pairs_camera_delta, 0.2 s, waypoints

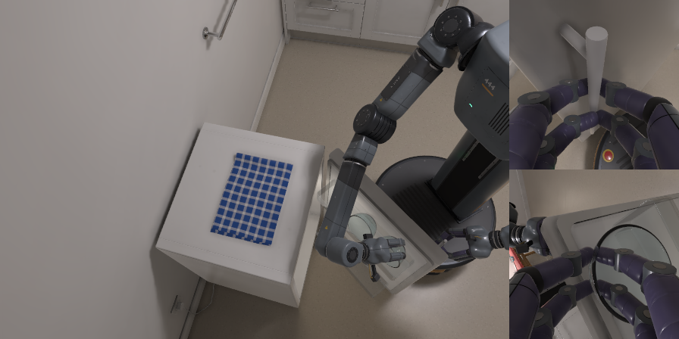R 486 277 1361, 82 10 56, -56 32 76, 0, tips 22 -7 175, 22 10 175, -22 7 175, -22 -9 175. L 678 284 1467, -67 26 69, 6 -91 40, 0, tips 22 7 175, 22 -6 176, -22 -2 173, -22 9 177. Camera 1741, -13 -41 -90

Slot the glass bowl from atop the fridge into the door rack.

R: position x=+6 y=+1 z=+7 rotation rx=+1.0 ry=-0.4 rz=-0.3 thumb thumb_x=+0 thumb_y=+24 thumb_z=-14 index index_x=+0 index_y=-38 index_z=-24 middle middle_x=+0 middle_y=-34 middle_z=-22 ring ring_x=+0 ring_y=+35 ring_z=-21 | L: position x=+1 y=+1 z=+0 rotation rx=-0.1 ry=-0.1 rz=+0.0 thumb thumb_x=+0 thumb_y=-27 thumb_z=-16 index index_x=+0 index_y=+38 index_z=-25 middle middle_x=+0 middle_y=+33 middle_z=-21 ring ring_x=+0 ring_y=-41 ring_z=-26
